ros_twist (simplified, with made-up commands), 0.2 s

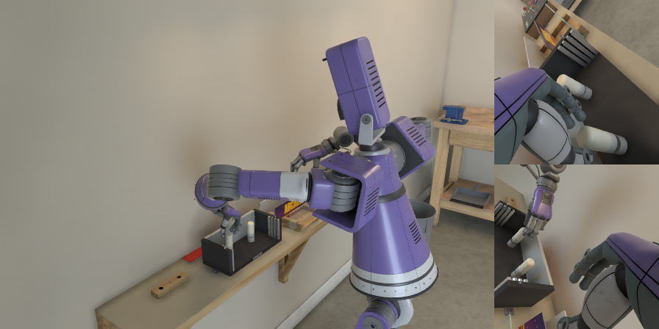R 391 -210 263, 36 11 -93, 56 77 31, 44, tips 15 17 124, 24 76 125, 6 76 125, -10 40 66. L 502 117 111, 25 0 -97, 7 100 2, 34, tips 15 -22 125, 24 -71 125, 6 -71 125, -10 -40 65. Base. Camera -498 1185 941, 60 -71 -36, -77 -64 -3

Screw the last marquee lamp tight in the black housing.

right_twist: {linear: {x: 0.000, y: 0.000, z: 0.000}, angular: {x: 0.00, y: 0.00, z: 0.00}}
right_gripper: {position: 0.044}
right_thumb: {thumb_x: 0.000, thumb_y: 0.000, thumb_z: 0.000}
right_index: {index_x: 0.000, index_y: 0.000, index_z: 0.000}
right_middle: {middle_x: 0.000, middle_y: 0.000, middle_z: 0.000}
right_ring: {ring_x: 0.000, ring_y: 0.000, ring_z: 0.000}
left_twist: {linear: {x: -0.002, y: -0.008, z: -0.001}, angular: {x: -0.49, y: -0.01, z: 1.80}}
left_gripper: {position: 0.034}
left_thumb: {thumb_x: 0.000, thumb_y: 0.000, thumb_z: 0.000}
left_index: {index_x: -0.005, index_y: 0.000, index_z: 0.000}
left_middle: {middle_x: 0.000, middle_y: 0.000, middle_z: 0.000}
left_ring: {ring_x: 0.000, ring_y: 0.000, ring_z: 0.000}
cmd_vel: {linear: {x: 0.000, y: 0.000}, angular: {z: 0.00}}
